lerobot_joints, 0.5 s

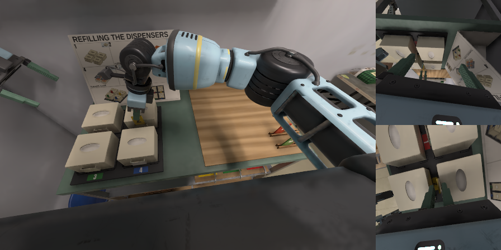R joints 116 1 -87 77 -86 73 -15, 498 133 957, 0 34 -94, 100 1 0, 18. L joints 124 52 -94 48 127 -96 79, 592 428 1025, 0 -57 -82, 98 -15 10, 110. Torso joints 411. Base. Head -8 55. Camera 183 -10 1306, 57 -8 -82, -14 -99 0
{"right_j1.pos": 115.6, "right_j2.pos": 1.2, "right_j3.pos": -87.4, "right_j4.pos": 77.5, "right_j5.pos": -86.3, "right_j6.pos": 73.0, "right_j7.pos": -14.8, "right_grip.pos": 16, "left_j1.pos": 123.8, "left_j2.pos": 52.1, "left_j3.pos": -93.9, "left_j4.pos": 48.3, "left_j5.pos": 127.0, "left_j6.pos": -96.1, "left_j7.pos": 79.1, "left_grip.pos": 100, "t1.pos": 410.8, "forward.pos": 0.0, "left.pos": 0.0, "turn_left.pos": 0.0, "pan.pos": -7.9, "tilt.pos": 54.9}

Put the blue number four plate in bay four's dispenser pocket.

{"right_j1.pos": 117.7, "right_j2.pos": 19.1, "right_j3.pos": -85.4, "right_j4.pos": 98.4, "right_j5.pos": -84.6, "right_j6.pos": 76.8, "right_j7.pos": -11.1, "right_grip.pos": 20, "left_j1.pos": 123.8, "left_j2.pos": 52.2, "left_j3.pos": -93.9, "left_j4.pos": 48.4, "left_j5.pos": 127.0, "left_j6.pos": -96.1, "left_j7.pos": 79.2, "left_grip.pos": 100, "t1.pos": 410.8, "forward.pos": 0.0, "left.pos": 0.1, "turn_left.pos": 0.0, "pan.pos": -7.9, "tilt.pos": 54.9}
